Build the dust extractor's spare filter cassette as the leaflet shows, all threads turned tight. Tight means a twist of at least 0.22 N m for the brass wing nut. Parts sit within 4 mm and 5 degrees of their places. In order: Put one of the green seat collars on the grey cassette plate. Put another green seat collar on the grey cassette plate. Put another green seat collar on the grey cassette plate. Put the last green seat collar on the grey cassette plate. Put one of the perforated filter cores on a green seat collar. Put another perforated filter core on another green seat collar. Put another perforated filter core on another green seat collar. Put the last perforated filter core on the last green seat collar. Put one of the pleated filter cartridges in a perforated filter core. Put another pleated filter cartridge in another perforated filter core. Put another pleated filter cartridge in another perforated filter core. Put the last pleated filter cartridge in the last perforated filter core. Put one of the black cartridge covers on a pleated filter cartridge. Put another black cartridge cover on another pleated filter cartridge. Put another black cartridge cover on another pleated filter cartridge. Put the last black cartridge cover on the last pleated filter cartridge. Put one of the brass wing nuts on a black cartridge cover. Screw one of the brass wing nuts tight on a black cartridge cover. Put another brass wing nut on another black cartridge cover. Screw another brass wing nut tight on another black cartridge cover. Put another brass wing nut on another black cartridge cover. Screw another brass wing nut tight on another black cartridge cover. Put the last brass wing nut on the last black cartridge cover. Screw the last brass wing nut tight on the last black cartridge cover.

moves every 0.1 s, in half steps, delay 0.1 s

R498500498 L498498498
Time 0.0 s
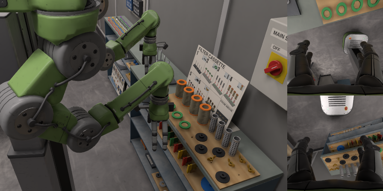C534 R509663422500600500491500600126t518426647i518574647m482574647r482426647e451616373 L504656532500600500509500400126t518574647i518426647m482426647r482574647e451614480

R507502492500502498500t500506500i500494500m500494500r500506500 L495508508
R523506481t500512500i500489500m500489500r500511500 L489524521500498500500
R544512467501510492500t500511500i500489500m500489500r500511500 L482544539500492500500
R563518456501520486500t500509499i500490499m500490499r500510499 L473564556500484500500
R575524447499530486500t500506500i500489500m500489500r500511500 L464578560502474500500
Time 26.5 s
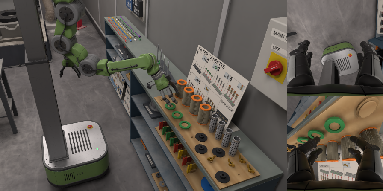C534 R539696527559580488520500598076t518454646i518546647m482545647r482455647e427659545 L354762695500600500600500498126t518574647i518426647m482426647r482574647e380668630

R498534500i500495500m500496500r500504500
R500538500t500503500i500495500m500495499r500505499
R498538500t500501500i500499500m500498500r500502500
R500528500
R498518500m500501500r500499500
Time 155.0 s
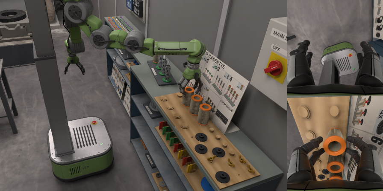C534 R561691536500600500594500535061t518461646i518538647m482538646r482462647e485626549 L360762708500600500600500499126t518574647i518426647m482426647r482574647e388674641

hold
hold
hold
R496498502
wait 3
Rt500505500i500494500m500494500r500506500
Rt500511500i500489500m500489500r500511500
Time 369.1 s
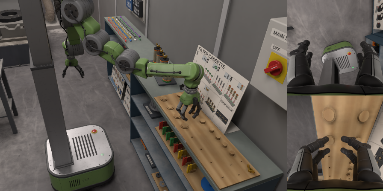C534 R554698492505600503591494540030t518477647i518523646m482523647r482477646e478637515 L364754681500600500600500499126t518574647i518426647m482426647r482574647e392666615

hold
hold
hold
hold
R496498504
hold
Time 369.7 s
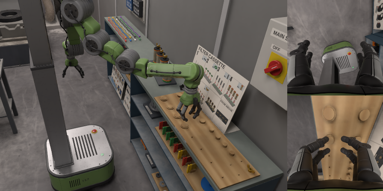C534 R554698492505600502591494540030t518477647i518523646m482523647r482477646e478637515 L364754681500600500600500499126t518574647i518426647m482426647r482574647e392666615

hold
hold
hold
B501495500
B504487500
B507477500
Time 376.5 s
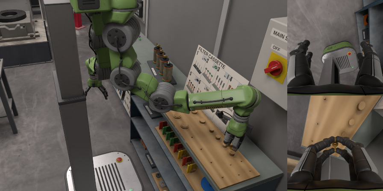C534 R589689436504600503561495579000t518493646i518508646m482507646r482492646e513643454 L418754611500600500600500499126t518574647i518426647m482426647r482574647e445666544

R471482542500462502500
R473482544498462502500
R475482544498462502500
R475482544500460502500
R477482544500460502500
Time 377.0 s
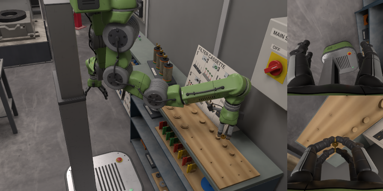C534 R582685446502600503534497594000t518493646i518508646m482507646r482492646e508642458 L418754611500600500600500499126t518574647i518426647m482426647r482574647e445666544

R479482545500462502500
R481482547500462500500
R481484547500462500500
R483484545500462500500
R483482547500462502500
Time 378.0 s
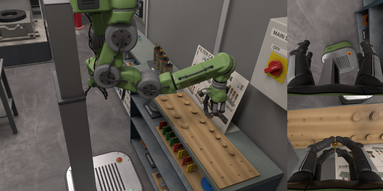C534 R574676471500600501466499594000t518493646i518508646m482507646r482492646e501636465 L418754611500600500600500499126t518574647i518426647m482426647r482574647e445666544

R491482549500462500500
R493484549500462500500
R493484551500462500500
R495482552500462500500
R496482556500462500500
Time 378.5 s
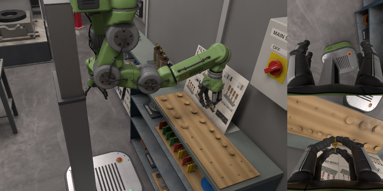C534 R572672485499600500433500575000t518493646i518508646m482507646r482492646e501631470 L418754611500600500600500499126t518574647i518426647m482426647r482574647e445666544

R498480562502468498500
R500480562502476498500
R499482548500486500500
R500488530
R499494514
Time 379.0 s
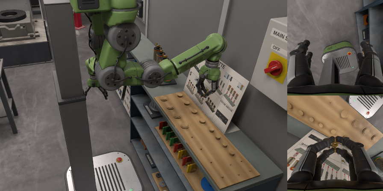C534 R572668499500600500419500558000t518493646i518508646m482507646r482492646e503628474 L418754611500600500600500499126t518574647i518426647m482426647r482574647e445666544

R498498504502500500500
hold
hold
hold
hold
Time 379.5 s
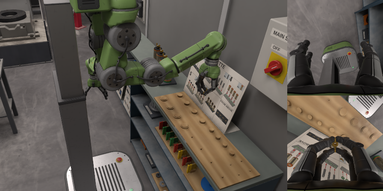C534 R572667501500600500419500558000t518493646i518508646m482507646r482492646e504628475 L418754611500600500600500499126t518574647i518426647m482426647r482574647e445666544

R498500496
hold
hold
hold
B499502500
B496509500
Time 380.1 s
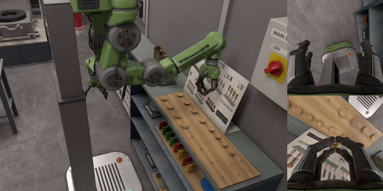C534 R572667501500600500419500558000t518493646i518508646m482507646r482492646e503628475 L418754611500600500600500499126t518574647i518426647m482426647r482574647e445666544

B492520500
R494496502 B487531500
B483541500
B480549501
B478555501
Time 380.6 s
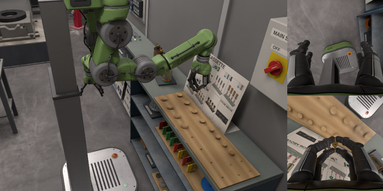C534 R560667514500600500418499558000t518493646i518508646m482507646r482492646e491628488 L405754624500600500600500499126t518574647i518426647m482426647r482574647e433666557

B476559501
B475562500
B474564500
B474563500
B475560501
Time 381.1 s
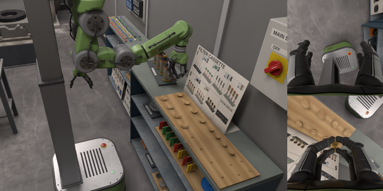C534 R536667540500600500418500558000t518493646i518508646m482507646r482492646e468628514 L382754650500600500600500499126t518574647i518426647m482426647r482574647e409666583

L498500500 B477556501
B479550501
B483542500
B487532500
B491523500
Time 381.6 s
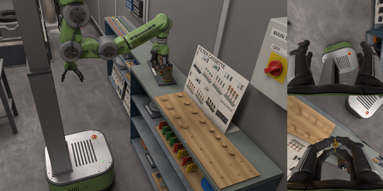C534 R518667560500600500418500558000t518493646i518508646m482507646r482492646e450628533 L363755669501600500600499499126t518574647i518426647m482426647r482574647e391666602

B495512500
hold
hold
hold
hold
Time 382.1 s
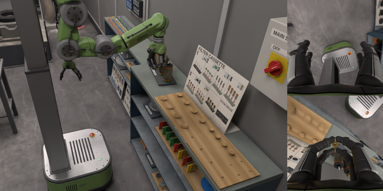C534 R516667561500600500418500558000t518493646i518508646m482507646r482492646e448628535 L362754671500600500600500499126t518574647i518426647m482426647r482574647e389666604

hold
hold
hold
hold
hold
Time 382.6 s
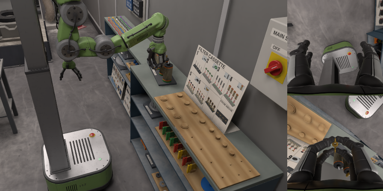C534 R516667562500600500418500558000t518493646i518508646m482507646r482492646e448628535 L361754671500600500600500499126t518574647i518426647m482426647r482574647e389666604

R511498511
R524498531
R541498553e548486531
R554498569e557478541
R565498578
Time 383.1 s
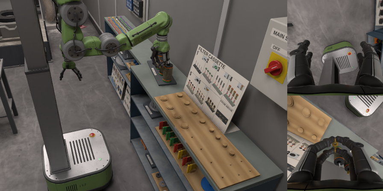C534 R524667571499600500418499558000t518493646i518508646m482507646r482492646e457625541 L361754671500600500600500499126t518574647i518426647m482426647r482574647e389666604

R567498582
R567498582
R565496580
R557496571
R546496559
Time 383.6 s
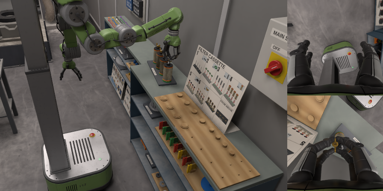C534 R540667590498600499418499558000t518493646i518508646m482507646r482492646e472619553 L361754671500600500600500499126t518574647i518426647m482426647r482574647e389666604

R532498538
R519498523m500485493r500516492
R509498509
hold
hold
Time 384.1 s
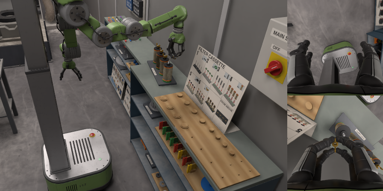C534 R546667598499600500418499558000t518493646i518508646m482507646r482492646e480613560 L361754671500600500600500499126t518574647i518426647m482426647r482574647e389666604

hold
hold
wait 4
R482500501
R468502504
R458510505500502498500
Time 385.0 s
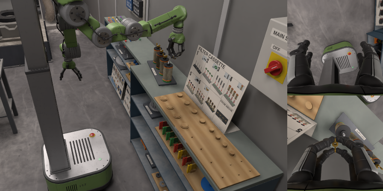C534 R544668598500600500418500558000t518493646i518508646m482507646r482492646e478616559 L361754671500600500600500499126t518574647i518426647m482426647r482574647e389666604

R458516505
R470522502498500500500
R488520499
R498518498
R500516498
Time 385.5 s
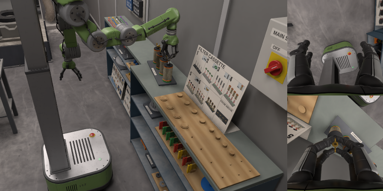C534 R538672599501600499419501558000t518493646i518508646m482507646r482492646e473621559 L361754671500600500600500499126t518574647i518426647m482426647r482574647e389666604

R500516498
R498514498500502500500
R498508498500516500500
R498504498502536500500
R498504498502568500500
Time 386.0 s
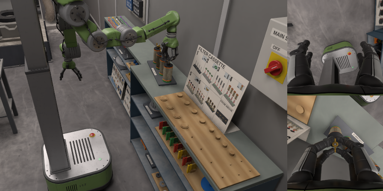C534 R538675599501600499423501564000t518493646i518508646m482507646r482492646e473623559 L361754671500600500600500499126t518574647i518426647m482426647r482574647e389666604

R498504498500596500500
R498504498500610500500
R498504498500612500500
R498504498500598502500
R498502498500580502500
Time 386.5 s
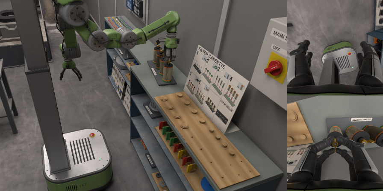C534 R538675599501600499498501600000t518493646i518508646m482507646r482492646e474626559 L361754671500600500600500499126t518574647i518426647m482426647r482574647e389666604

R498496498500548500500
R498492498
R498492498500504500500
hold
hold
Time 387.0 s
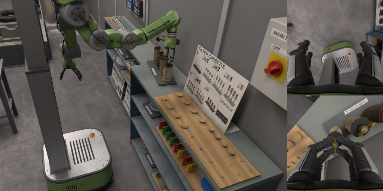C534 R538675599499600499526501596000t518493646i518508646m482507647r482493646e474627559 L362754671500600500600500499126t518574647i518426647m482426647r482574647e389666604

Rt500506498i500492497m500492497r500508497
Rt500499500i500499500m500499500r500501500
Ri500501500m500501500r500499500
R498492498t500499499i500501499m500501499r500499499
R498488498500494500500t500499499i500502499m500502499r500498499
R498484498500486500500t500498500i500503500m500503500r500498500
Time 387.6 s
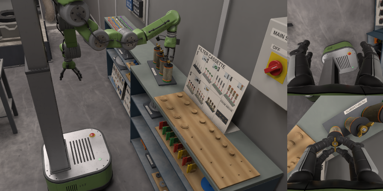C534 R538674599500600499526501596003t518491647i518510646m482509647r482490646e474626559 L361754671500600500600500499126t518574647i518426647m482426647r482574647e389666604

R496482494500478500500t500494500i500506500m500506500r500495500
R493484488500470500500i500504500
R489488481500466500500m500503500
R484492473500464500500
R482498467500464500500e481500479 Le498500500
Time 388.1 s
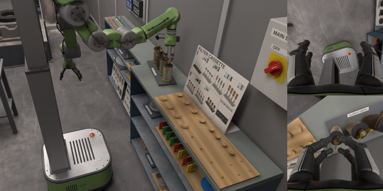C534 R536670597500600500502500600014t518485646i518515646m482515647r482486646e472626557 L361754671500600500600500499126t518574647i518426647m482426647r482574647e389666604

R480504465500464500500
R482512471500464502500
R487516479498466502500
R493516488498474500500
R496514494500482500500
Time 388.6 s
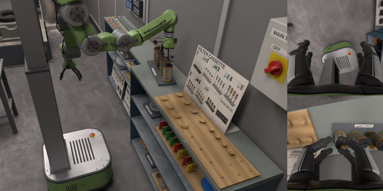C534 R532672590500600499471501596014t518485646i518515646m482515647r482485646e467627553 L361754671500600500600500499126t518574647i518426647m482426647r482574647e389666604

R498508498
hold
hold
hold
R477498523t500505500i500496500m500495500r500504500
R463498548
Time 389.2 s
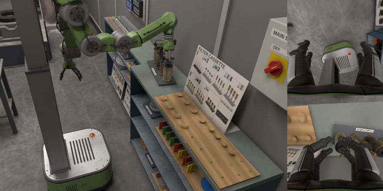C534 R532674590500600500466500594014t518485646i518515646m482515647r482485646e466628553 L361754671500600500600500499126t518574647i518426647m482426647r482574647e389666604

R476500568t500505500m500495500r500504500
R504502570500498500500t500505500i500496500m500497501r500505500
R540500558t500505500i500496500m500497501
R565498540t500505500i500496500m500496500r500501499
R579496519i500496500m500497500r500501499
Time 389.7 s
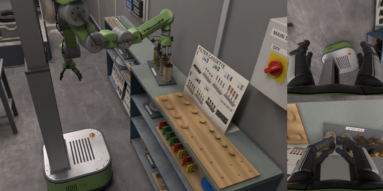C534 R533674606500600499465501594000t518494646i518509646m482506647r482491647e473622563 L361754671500600500600500499126t518574647i518426647m482426647r482574647e389666604

R580500497i500495500
R562498466t500505497i500492496m500491496r500509497
R538498437t500503498i500495497m500494497r500507498
R501500424t500504498i500493497m500493497r500509498
R468500430t500503499i500495498m500495498r500506498
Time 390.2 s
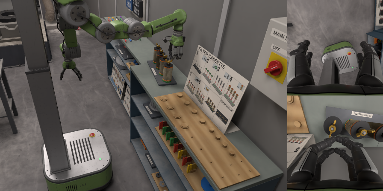C534 R548674601500600499465501594000t518496646i518508646m482504646r482491646e481618560 L361754671500600500600500499126t518574647i518426647m482426647r482574647e389666604

R438500446
R424500465t500510495i500483492m500484492r500516492
R419502491t500518490i500474485m500473484r500527485
R427502517t500521487i500469481m500469479r500531481
R447502547i500470481
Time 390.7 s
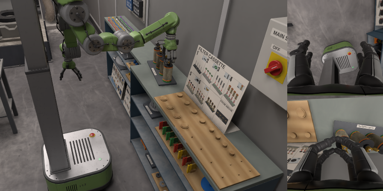C534 R532674592502600500466500594000t518497646i518507646m482503646r482493646e466630553 L361754671500600500600500499126t518574647i518426647m482426647r482574647e389666604

R472504568m500471480
R512502569
R548500555t500517490i500474484m500475483r500527484
R571498540t500510494i500483491m500484490r500517491
R577498521t500503498i500494497m500494496r500507497
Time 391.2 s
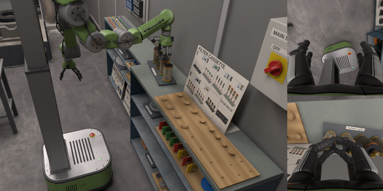C534 R534674606500600499465501594000t518497645i518507646m482503646r482493646e474623564 L361754671500600500600500499126t518574647i518426647m482426647r482574647e389666604

R571498489t500500499i500499499m500498498r500501499
R557498458t500500499m500498498
R532498434
R503500424e487526457 Le500500500
R466502434t500501499i500495498m500495498r500504498
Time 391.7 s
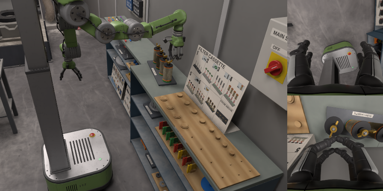C534 R548674600500600499465500594000t518495645i518509646m482505646r482492646e481619560 L361754671500600500600500499126t518574647i518426647m482426647r482574647e389666604

R435500452t500504498i500492497m500492497r500507497
R418500469t500512493i500480489m500481489r500518490
R415502487t500507497i500490495m500489494r500511495
R431500522t501500500i500499500m500499499r500501499
R451500553t500499500i500501500
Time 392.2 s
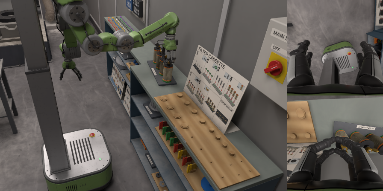C534 R532674591501600500466500594000t518495645i518506645m482503645r482492645e466629553 L361754671500600500600500499126t518574647i518426647m482426647r482574647e389666604

R484504571t500494501i500505502m500506502r500495501
R516504569t500498501i500501501m500506502r500498501
R549498553t500499501
R568496536i500498501m500505501
R579496513t500502500i500497500
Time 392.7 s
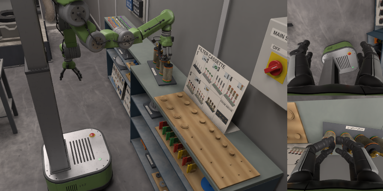C534 R534675607500600499465501594001t518492646i518509647m482508646r482488646e474622564 L361754671500600500600500499126t518574647i518426647m482426647r482574647e389666604

R575500489i500497500r500502500
R557498458t500502500i500497499r500503500
R534498432t500501501m500501500r500503500
R493500424r500503500
R458500435r500504500
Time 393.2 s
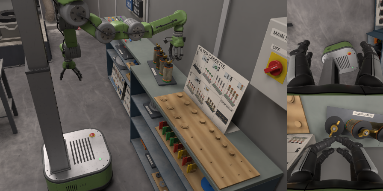C534 R548675599500600499465501594000t518494646i518508647m482512647r482491646e480619559 L361754671500600500600500499126t518574647i518426647m482426647r482574647e389666604

R431500450t500501500i500498499r500504500
R420500467t500504497i500491496m500493497r500505497
R420502499t500508496i500489495m500489496r500508496
R432500528t500504498i500493497m500495498r500502498
R456504557t500503499i500494498m500499500
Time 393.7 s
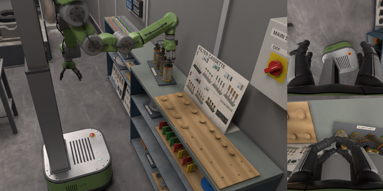C534 R532674592502600500466500594000t518495646i518507647m482506645r482495645e466630553 L361754671500600500600500499126t518574647i518426647m482426647r482574647e389666604

R482506571i500495498r500502499
R520502567
R553498551
R574496533
R579500515t500503499
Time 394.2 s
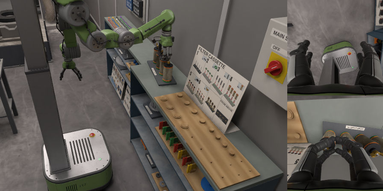C534 R535675607500600499465501594000t518494646i518507647m482508645r482494645e475622564 L361754671500600500600500499126t518574647i518426647m482426647r482574647e389666604

R569498482
R551496451
R522498428t500502499i500495498e503514460 Le500500500
R491500424t500501499r500503500
R456502437
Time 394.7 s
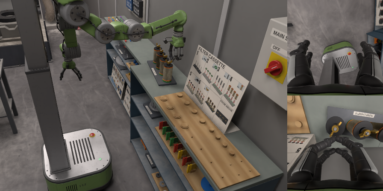C534 R548675599500600500465500594000t518495646i518507647m482508645r482494645e480620559 L361754671500600500600500499126t518574647i518426647m482426647r482574647e389666604

R431500456m500498499r500503499
R416502477
R419502493
R450500499i500496498
R478502501m500499500
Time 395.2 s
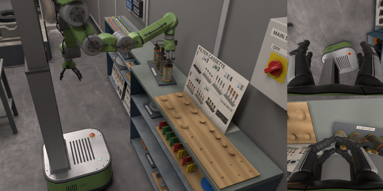C534 R531674591502600500466500594000t518494646i518506647m482506644r482494646e466630552 L361754671500600500600500499126t518574647i518426647m482426647r482574647e389666604

R494504500
Ri500496498
R496502500i500497498
R498490502t500497499i500501499m500504501r500499499
R502476506t500489500i500510500m500511502r500491500
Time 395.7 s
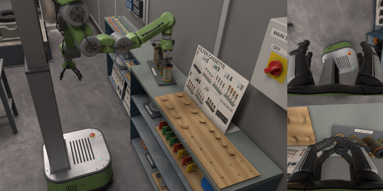C534 R530674591501600500466500594000t518494646i518507646m482506644r482493646e466630552 L361754671500600500600500499126t518574647i518426647m482426647r482574647e389666604

R517470521500492500500t500484501i500515501m500514502r500486501
R530476536500484500500t500487501i500514501m500511501
R534486538500484500500
R528496530500488500500t500498500i500503500m500503500
R515500515
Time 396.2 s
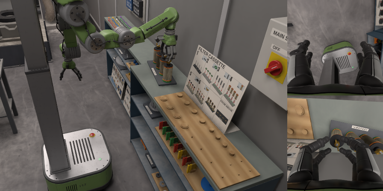C534 R536670597500600499458500591028t518478647i518521647m482520646r482480647e472623557 L361754671500600500600500499126t518574647i518426647m482426647r482574647e389666604

R504498504t500501500
hold
Ri500499500
Rt500501500
hold
